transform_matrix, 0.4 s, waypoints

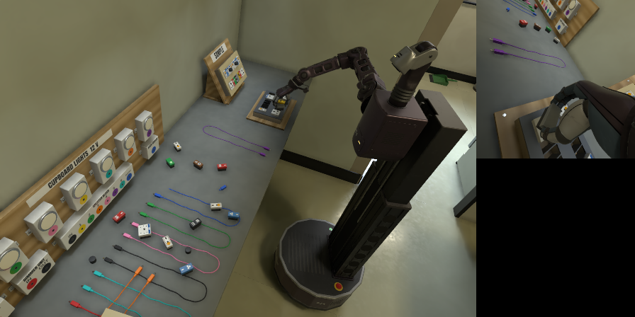R 393 -444 116, 0 0 -100, 94 33 0, 40, tips 12 13 104, 20 65 105, 6 65 105, -8 36 47, -18 35 43. Base. Camera 571 952 1026, 1 -72 -70, -99 -10 10
matrix: -0.332 0.943 -0.003 0.393 0.943 0.332 0.002 -0.444 0.003 -0.002 -1.000 0.116; gripper: 0.040; thumb: 0.012 0.013 0.104; index: 0.020 0.065 0.105; middle: 0.006 0.065 0.105; ring: -0.008 0.036 0.047; little: -0.018 0.035 0.043
base: 0.000 0.000 0.000

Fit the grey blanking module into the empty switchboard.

matrix: 0.181 0.983 -0.002 0.386 0.983 -0.181 0.004 -0.546 0.004 -0.003 -1.000 0.110; gripper: 0.025; thumb: 0.014 0.025 0.102; index: 0.019 0.059 0.104; middle: 0.006 0.059 0.104; ring: -0.009 0.036 0.047
